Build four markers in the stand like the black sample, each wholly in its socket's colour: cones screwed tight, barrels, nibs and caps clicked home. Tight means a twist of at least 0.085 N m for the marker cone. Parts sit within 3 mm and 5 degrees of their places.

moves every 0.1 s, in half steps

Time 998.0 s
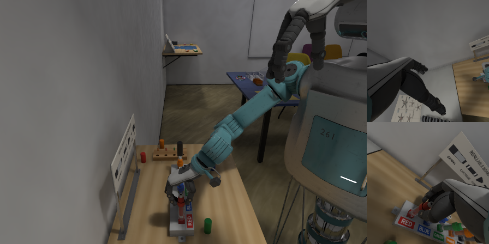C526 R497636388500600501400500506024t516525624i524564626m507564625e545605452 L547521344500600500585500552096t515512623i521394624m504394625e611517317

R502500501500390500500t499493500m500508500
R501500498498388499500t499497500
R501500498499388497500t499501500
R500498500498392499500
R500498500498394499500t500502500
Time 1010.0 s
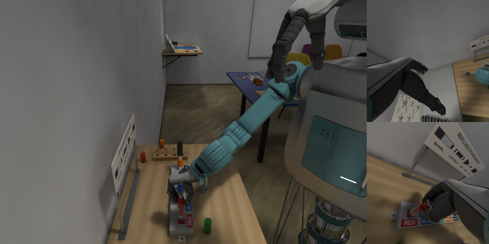C526 R498637389500600500415500552020t514527624i524562625m506561625e549607440 L547522344500600500585500552096t515512623i521394624m504394625e611517317

R499500497500446500500t500498500i500502500m500502500
R499500497500414500500t500496500i500505500m500505500
R500502500500396500500t500495500i500507501m500509500
R500500500500390500500t500497500e482482603
R502500501500390500500t501500500
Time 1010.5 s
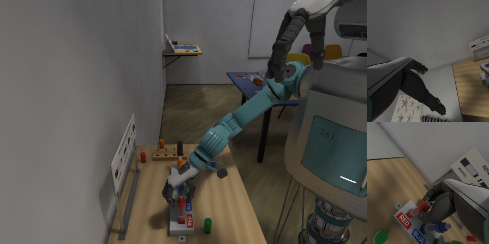C526 R497637388500600501405500470033t514522624i524570626m506570625e546607460 L547521344500600500585500552096t515512623i521394624m504394625e611517317

R503500499499390497500
R501500498499390497500i500501500m501500500
R498498499498390499500
R500500500498392499500
R500500500499394497500
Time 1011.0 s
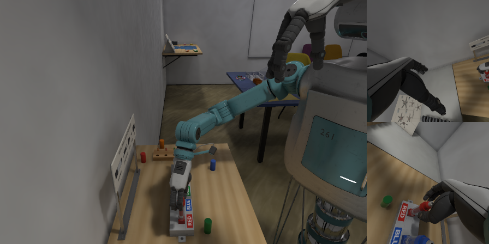C526 R498637388500600501473501404033t515523624i524571626m507571625e540597473 L547521344500600500585500552096t515512623i521394624m504394625e611517317

R498498499499394497500
R500498500498392499500
R503500499498390499500
R503500499500390500500
R503498499500420500500
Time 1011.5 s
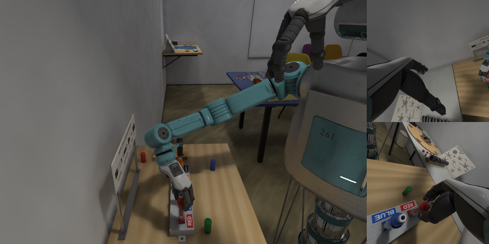C526 R498637388500600500564500423033t515523624i524571626m507571625e533588453 L547522344500600500585500552096t515512623i521394624m504394625e611517317

R500496500500464500500
R499500502
hold
Rt500501500i500498500m500499500
R498502499t500505500i500494500m500495500
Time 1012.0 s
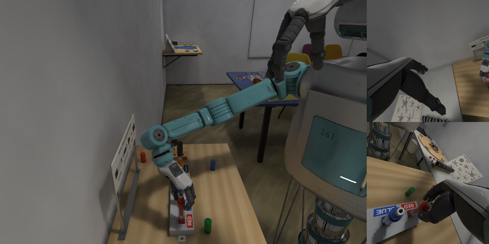C526 R498637388500600500570500428032t515523624i524570626m507570625e532585447 L547522344500600500585500552096t515512623i521394624m504394625e611517317

R497504501500504500500
R497502501499506502500t500505500i500494500m500495500
R500500500500506500500t500504500i500494500m500495500
R501500498500506500500t500504500i500494500m500495500
R501502498500506500500t500499500i500499500m500495500
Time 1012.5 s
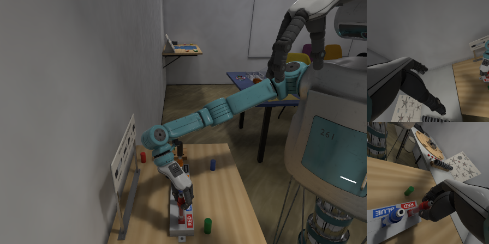C526 R498637388500600500566500425020t515528625i524562626m507563626e532586449 L547521344500600500585500552096t515512623i521394624m504394625e611517317

R500502500500506500500m500495500
R499500502500506500500t500506498i499495498m499498499
R499500502500506500500t501513497i499492498m499497498
R499500502500508500500t501513497
R500500500500536500500m500496498
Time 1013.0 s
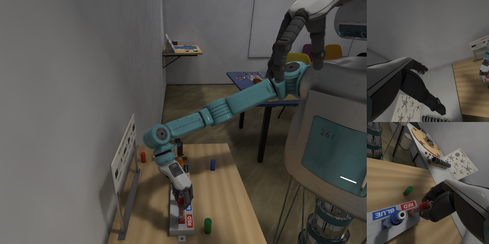C526 R498637388500600500560500420018t515529624i524562626m506562625e533587451 L547522344500600500585500552096t515512623i521394624m504394625e611517317

R498502499502576501500
R499502502500602500500
R499500502498610499500t503512497i498492498m500495498
R500500500498610499500t503514496i498492497
R501502498500606500500t503515496i498491497m500494498e534536533
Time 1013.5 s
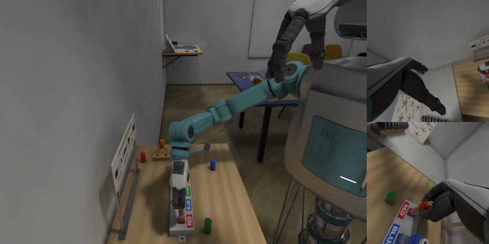C526 R498637389500600501472501404017t514529624i524561626m506562625e539595471 L547521344500600500585500552096t515512623i521394624m504394625e611517317

R500502500500606500500
R500500500498610499500
R498500499500612500500t504515496
R497500501500612500500
R499500502500612500500
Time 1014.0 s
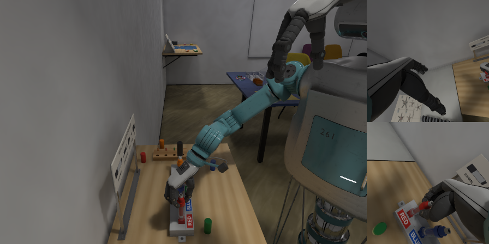C526 R498637389501600500404501470017t514529624i524561626m507561625e546606465 L547522344500600500585500552096t515512623i521394624m504394625e611517317

R499500502502612501500
R500500500502612501500
R502500501502612501500
R504500501503584499500e504486420
R502500501503540499500
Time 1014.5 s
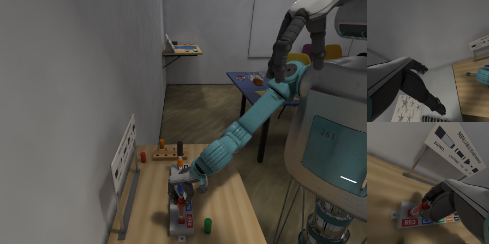C526 R498637389500600499416501554017t515529624i524561626m507561625e550608440 L547522344500600500585500552096t515512623i521394624m504394625e611517317

hold
R502500501502502501500
hold
hold
R500500500500496500500t502511497i499494498m500496498
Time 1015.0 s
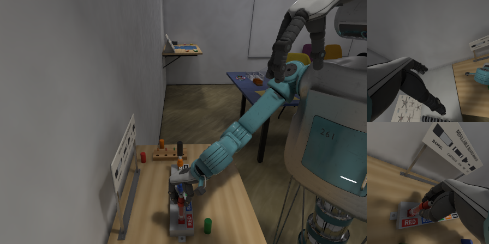C526 R498637389500600500417500556017t515529624i524561626m507561625e549607439 L547522344500600500585500552096t515512623i521394624m504394625e611517317

R500500500500494500500t501503499i500498499m500499499
R498500499500486500500t500499500i500501500m500501500
R497500497500472500500t500499500i500501500m500501500
R496500499500440500500t500498500i500502500m500502500
R498500499501408498500t500498500i500503500m500503500
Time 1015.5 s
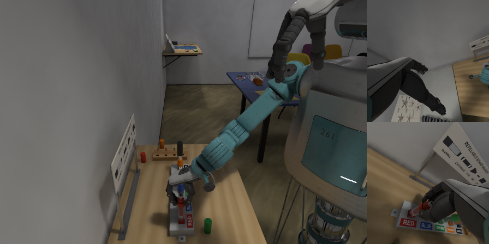C526 R497637389500600500403500525022t515526624i525563626m507563625e549608445 L547522344500600500585500552096t515512623i521394624m504394625e611517317

R500500500501392498500t500494500i500508500m500508500e482492603
R501500498498390499500i499508500
R501500498498390499500t500497500
R503500499498390499500t500501500i500502500
R502500501498390499500t500501500
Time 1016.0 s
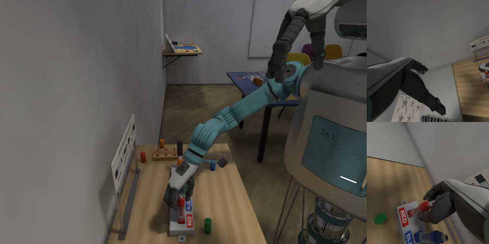C526 R498637388500600501426501432034t515522624i524571626m507571625e544603469 L547521344500600500585500552096t515512623i521394624m504394625e611517317

R500498500498390499500
R498498499498392499500
R498498499499394497500
R500498500501394498500
R501500498500390500500
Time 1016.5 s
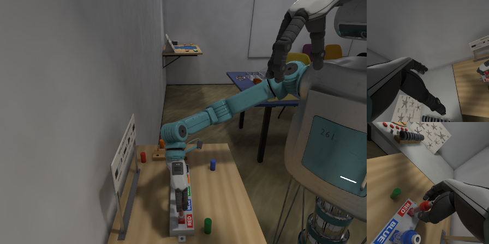C526 R498637388500600501515501401034t515522624i524571626m507571625e537594467 L547521344500600500585500552096t515512623i521394624m504394625e611517317

R501500498498388499500
R503498499498394499500
R502496501498430499500
R502498501500472500500
hold
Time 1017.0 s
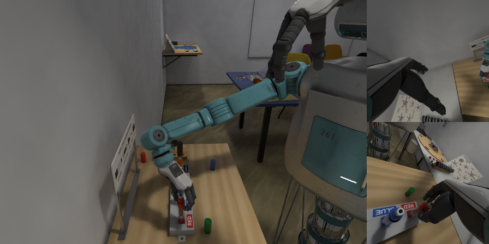C526 R498637388501600499570499428034t515522624i524571626m507571625e532585448 L547522344500600500585500552096t515512623i521394624m504394625e611517317

hold
R496502501501502503500t500503500i500496500m500498500
R494502500501506503500t500505500i500494500m500495500
R496502501502506501500t500505500i499493500
R499500502500506500500t500505500i499493500m500495500
